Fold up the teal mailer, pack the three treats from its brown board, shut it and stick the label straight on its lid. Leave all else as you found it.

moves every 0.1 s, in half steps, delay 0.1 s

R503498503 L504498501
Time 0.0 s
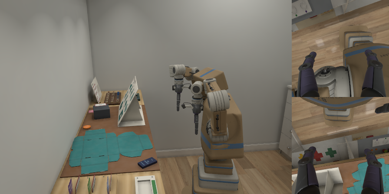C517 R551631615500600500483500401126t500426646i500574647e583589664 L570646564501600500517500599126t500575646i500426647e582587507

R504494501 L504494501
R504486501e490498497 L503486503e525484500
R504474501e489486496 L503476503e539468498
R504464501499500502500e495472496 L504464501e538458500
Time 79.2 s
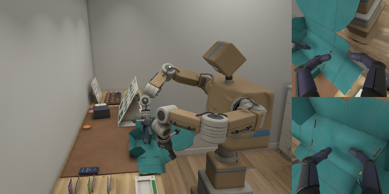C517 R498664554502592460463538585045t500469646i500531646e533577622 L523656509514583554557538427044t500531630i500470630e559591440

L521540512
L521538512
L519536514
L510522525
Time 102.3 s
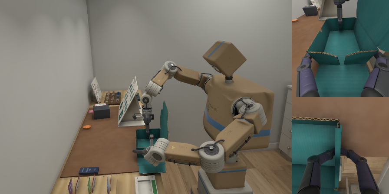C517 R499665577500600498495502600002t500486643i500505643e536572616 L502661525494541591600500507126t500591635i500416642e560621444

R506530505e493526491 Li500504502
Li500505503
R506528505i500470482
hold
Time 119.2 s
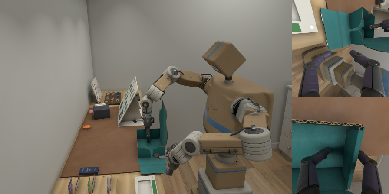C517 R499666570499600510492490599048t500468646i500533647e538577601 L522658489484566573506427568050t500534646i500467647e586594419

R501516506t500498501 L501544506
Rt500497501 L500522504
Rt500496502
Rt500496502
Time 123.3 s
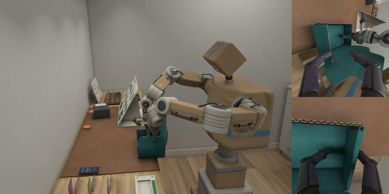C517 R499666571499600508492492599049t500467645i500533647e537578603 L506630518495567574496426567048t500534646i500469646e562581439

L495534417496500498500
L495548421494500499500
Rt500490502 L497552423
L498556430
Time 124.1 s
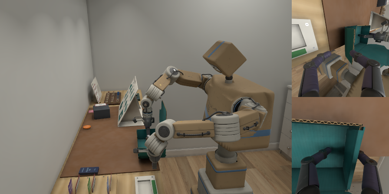C517 R499666570499600507491492599049t500468646i500533647e537578603 L505651484496568574495426567049t500534646i500467646e566588433

L503514492
hold
Rt500490501
L502498504
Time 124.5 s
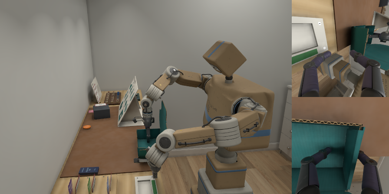C517 R499666571499600508491492599049t500468646i500533647e537578603 L505654482496567574496426567049t500534646i500467646e566590432

L498500524
Rt500491502 L496502548
L496500562
L496498562
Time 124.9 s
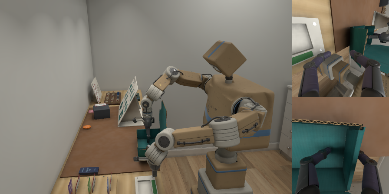C517 R499666571499600508491492599049t500467645i500533647e537578603 L505655487496567574496426567049t500534646i500467646e565590433

L499496560
L499494558498500500500
L499492558496500500500
Rt500491503 L497490558494500499500e480488522
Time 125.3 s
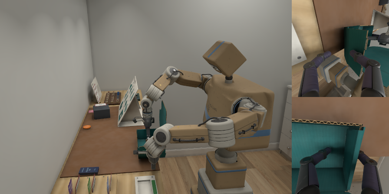C517 R499666571499600508491492599049t500467645i500533647e537578603 L504655501496568573495427568049t500533646i500467646e562591437

L497488558492500501500
L497486558490500501500
L497488558486500501500
L499492558482500498500
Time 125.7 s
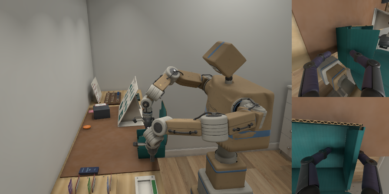C517 R499666570499600508491492599049t500468646i500533647e537578603 L503653513496573569496431573049t500533646i500467646e557588443

L499496556478498498500
L497500552474500500500t500504501
L498506546468500499500
L499508534464500497500t500504501
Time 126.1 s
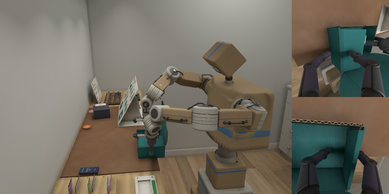C517 R499666570499600508491492599048t500468646i500533647e537578603 L503653522497582557495443582048t500532646i500467646e552583452

L500508522464500497500
L501506512464500497500
L501504508462500499500
L501504508462500499500
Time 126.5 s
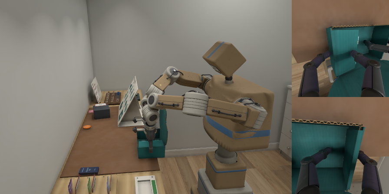C517 R499666571499600507491492599049t500468646i500533647e537578603 L502655527499594535494465594051t500535646i500467646e547576469

L501506508462500499500
Rt500491502 L501506506464500499500t500500501
L502502504476500498500t500499500
L502500502490500499500
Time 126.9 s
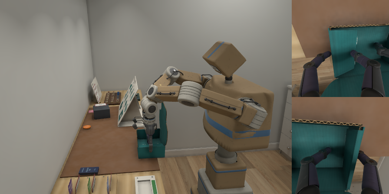C517 R499666571499600507491493599049t500467646i500533647e537578603 L502656528500600508494492599051t500535647i500467646e546572490

hold
L502500498
Lt500496500i500503500
L502506500t500495500i500505500
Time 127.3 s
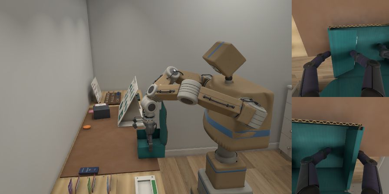C517 R499666571499600507492493599049t500467646i500533647e537578603 L502656528500600504494496600050t500534646i500467646e547572494

L504512500t500495500
L504516498t500494500i500499500
L502518496t500499500i500501500
Rt500492501 L503518494t500495498i500510498
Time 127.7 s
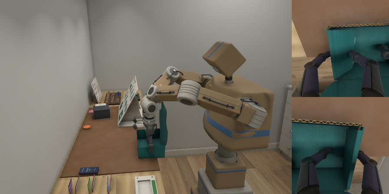C517 R499666571499600507491493599049t500467646i500533647e537578603 L502658528500600504494496600044t500530646i500469647e546574494

L503518492i500510498
L503516492t500495499i500509498
L503512494t500495499i500506499
L503510494t500495500
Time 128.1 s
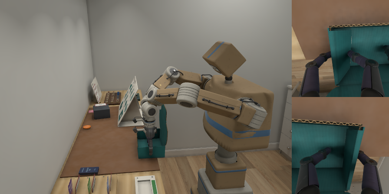C517 R499666571499600507491493599049t500467645i500533647e537578603 L502662526500600504494496600034t500527645i500476645e545576492

L503508494t500494499i500506499
Rt500493503 L503504492t500494499i500508499
L503500492t500494499i500509498
L503498494t500493499i500509498
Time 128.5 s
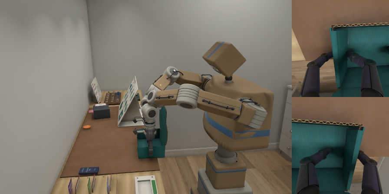C517 R499666571499600507491493599049t500467645i500533647e537578603 L502664525500600504494496600025t500522644i500480645e545576491

L503496494t500491498i500509498
L503496494t500489497i500510497
L503494494t500488496i500511497
L503492494t500487496i500512496
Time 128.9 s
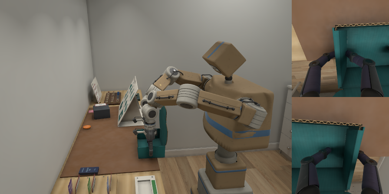C517 R499666571499600507491493599049t500467646i500533647e537578603 L503664524500600504494496600019t500520645i500484645e545576490

L502492496t500486495i500513495
L502490496t500484494i500514494
L502488496t500483494i500516494
L502488496t500482493i500517493
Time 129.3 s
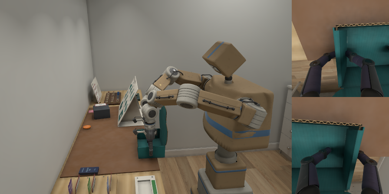C517 R499666571499600507491493599049t500467646i500533647e537578603 L503663524500600504494496600018t500520645i500485645e545575489

Lt500481493i500519492
Lt500480492i500521491
Li500522490
Lt500479491i500523489
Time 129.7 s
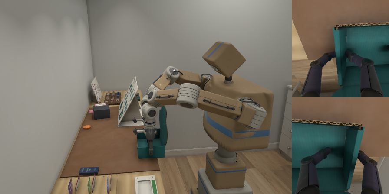C517 R499666571499600507491493599049t500467646i500533647e537578603 L503662524500600504494496600016t500518646i500486646e545575489

Lt500478490i500524488
Li500525487
L502492496502500500500t500477489i500526486
L502492496506500501500t500476489i500527486
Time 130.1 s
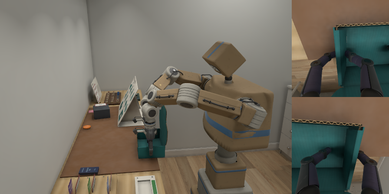C517 R499666571499600507491493599049t500467646i500533647e537578603 L503662524500600504494496600015t500518646i500486646e545575489

L502492496508498501500t500475488i500529484
L502492498508498501500t500476488i500530483
L502492500508500501500t500478489i500530483
Rt500492501 L502492502508500501500i500531482
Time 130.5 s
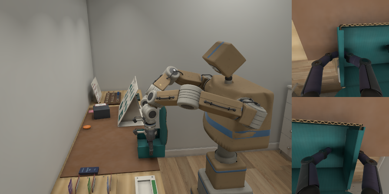C517 R499666570499600507491493599048t500468646i500533647e537578603 L503662523500600509493492599003t500510643i500490644e545575485

Lt500479489i500532481
L502492502t500479488i500533480
Lt500478487i500534478
hold
Rt500491503
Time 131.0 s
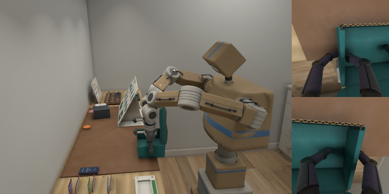C517 R499666570499600507491493599048t500468645i500533647e537578603 L503662523500599512493488599003t500509644i500490645e545575483

L502498502498502500500
L502502502496502500500
L502504502494500501500
L502504500494500501500
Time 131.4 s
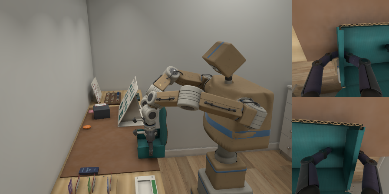C517 R499666570499600507491492599049t500468646i500533647e537578603 L503663523500600510494490599003t500509644i500490645e545576484

L502506500494500499500
L502510500494500499500
L502514498494500499500
L502516498494500499500
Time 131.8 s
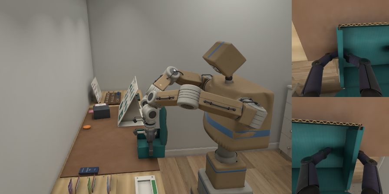C517 R499666571499600507492493599049t500467646i500533647e537578603 L503663523500600506494494600002t500509643i500490644e545576487

hold
hold
hold
L502518498498500498500
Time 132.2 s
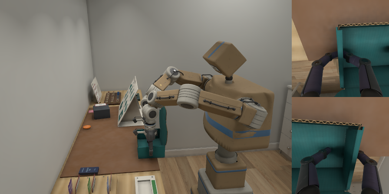C517 R499666571499600507492493599049t500467646i500533647e537578603 L503664523500600504494496600002t500509643i500490644e545576489

L502522498496500498500
L504524498
L504528496496500500500
Rt500493502 L502530496494500499500
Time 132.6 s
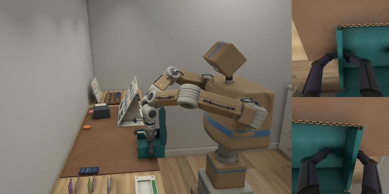C517 R499666571499600507492493599050t500467646i500533647e537578603 L503664523500600502494498600002t500509643i500490643e545576490

L502532496
hold
L504530496498500498500i500532482
hold
hold
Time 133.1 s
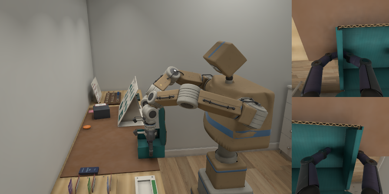C517 R499666571499600507492493599050t500467646i500533647e537578603 L503665523499600500494500600002t500510643i500491642e545577492

R503492508t500494502 L502522500
R503464514t500494501 L502514502
R499430514t500499500 L502506504
R501408516t500504499 L501500506
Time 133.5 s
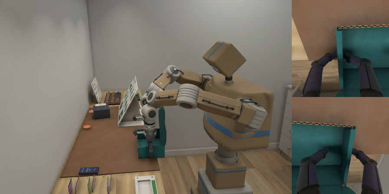C517 R499659573499600509492491599055t500461647i500533647e539573603 L502664523500600500494500600002t500510643i500491642e545576492

R501412534500494500500t500505499
R501422554496488500500 L504502504
R503434579494480501500
R506442593492472503500
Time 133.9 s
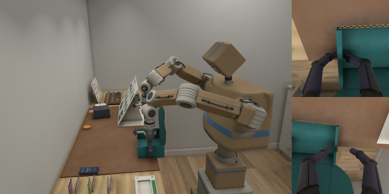C517 R498643581498600507485492599051t500466646i500533647e541564610 L502664524500600500494500600003t500510643i500491643e545576493

R516446596490466505500
R530448591487462507500
R551448579485454509500
R573452559485448511500 L504502500500498500500
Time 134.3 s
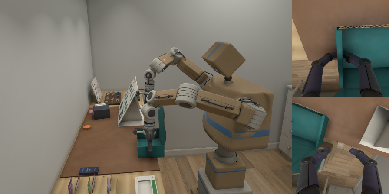C517 R502632601491600497460499592050t500466646i500533647e547553637 L502664524500600500494500600003t500510643i500491643e545576493

R590466526487450513500 L504502498500488500500
R599478495489454513500 L504502496500476500500
R593490472493462511500 L504502496500466500500
R575498465495472508500e518494518 L505502494500460500500
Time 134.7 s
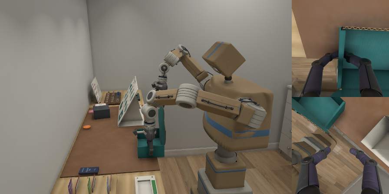C517 R523625603483597482428500569050t500466646i500533647e562551663 L502664524500600500479500598003t500510644i500491643e545577492

R545500472 L503502494500456500500
R517500487498496498500 L503502494500452500500
L503500494500450500500
L503500494500446500500
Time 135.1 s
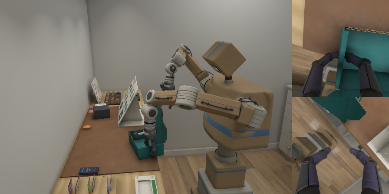C517 R529626600483596480423500564050t500466646i500533647e564550664 L502664524500600500451500587003t500510644i500491643e544578492

L505500494500446500500e498506502
L505500494500444500500
L503498494500444500500e500500502
L503498494500446500500
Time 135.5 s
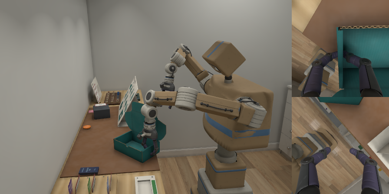C517 R529626600484597480423501564050t500466646i500533647e563550664 L502664523501600500420500560003t500511644i500491643e544579491

R502498498 L503498494500450500500e500502502
L505498494500452500500
L505498494500456500500e500502502
L502498496500460500500
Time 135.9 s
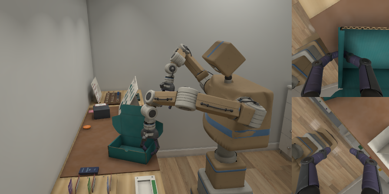C517 R528626600484597480423501564050t500466646i500533647e563550664 L502664523501600500403501524003t500511644i500491643e544579490

L502496496500464500500e502496504
L504496496500470500500t500476487i500533480
L504498498500484500500
hold
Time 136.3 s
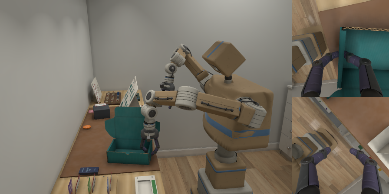C517 R528626600484597480423501564050t500466646i500533647e563550664 L502664522501600500400501503003t500511644i500491644e544578490

hold
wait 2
L504498496
R503496494 L507498495
R503496492
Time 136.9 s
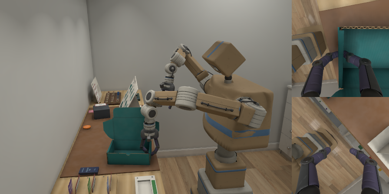C517 R528626600484597480423501564050t500466646i500533647e563550664 L502664522501600500400501503003t500511644i500492644e544578490

hold
R502498498
hold
hold
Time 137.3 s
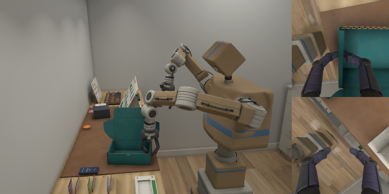C517 R528626600484597480423501564050t500466646i500533647e563550664 L503664522501600500400501503003t500511644i500492644e544578490

B501495500
B505485500
B509473500
L499500506 B512462500
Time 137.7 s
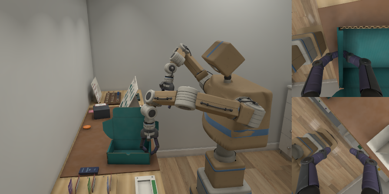C517 R526625604484597480423500564050t500466646i500533647e560550670 L500664527501600501400501503003t500511644i500491644e542578496

B514453500
B517445499
B518440499
B519439499
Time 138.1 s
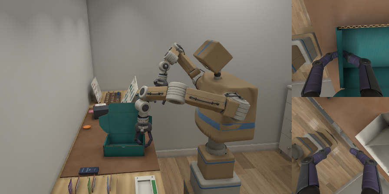C517 R517626628484597480424501564050t500466646i500533647e552550692 L491664550501600500400501503003t500511644i500491644e533578518

B519439500
B517445500
B515452499
B512461499
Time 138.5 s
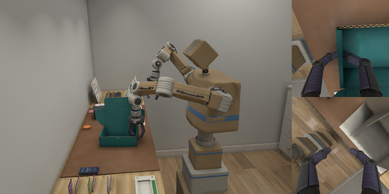C517 R508626650484597479424501564050t500466646i500533647e544550711 L483664572501600500400501503003t500511644i500491644e525578537

B509470500
B505483500
hold
hold
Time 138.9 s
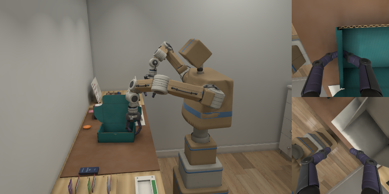C517 R504626660484597479424501565050t500466646i500533647e540550723 L478664583501600500400501503003t500511644i500491644e520578549

hold
hold
hold
hold
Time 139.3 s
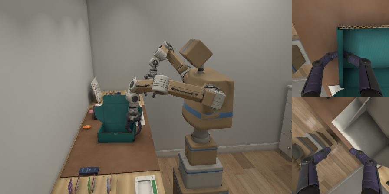C517 R505626659484597480424501564050t500466646i500533647e540550724 L479664582501600500400501503003t500511644i500491644e520578549

hold
L500498496500488500500
L498498496500474500500
L497498494500466500500e499502506
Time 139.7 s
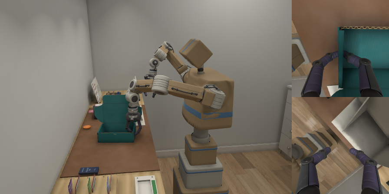C517 R505626660484597480424501565050t500466646i500533647e540550724 L478664582501600500400501497003t500511644i500491644e520579550

L497498494500462500500
L495498494500458502500
L495498494500454502500e499504506
L493498491500450500500
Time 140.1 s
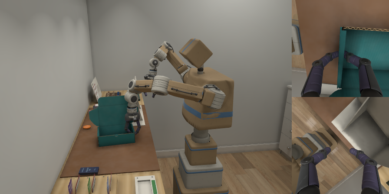C517 R505626659484597480424501565050t500466646i500533647e540550724 L477664581500600500407500463003t500511644i500491644e520579550

L493498491500448500500
L495498494502446500500e499504508
L493498491500444500500
L493498491500444500500
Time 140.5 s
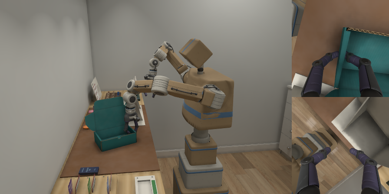C517 R505626660484597480424501565050t500466646i500533647e540550724 L475664580501600500425501434003t500511644i500491644e520580551

L495496494500444502500e499506510
L495498494500444502500
L495498492500446500500
L495498492500450500500e499510514
